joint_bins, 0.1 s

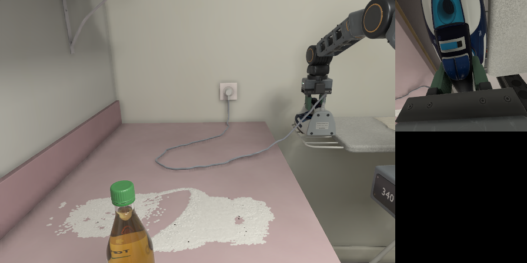R joints 87 57 58 0 65 -169, 96 -602 128, 0 0 -100, -99 14 0, 37. Torso joints 531. Camera 586 457 405, -4 -95 -32, -100 5 -3

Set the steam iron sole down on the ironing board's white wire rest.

128 128 128 128 128 128 73 128
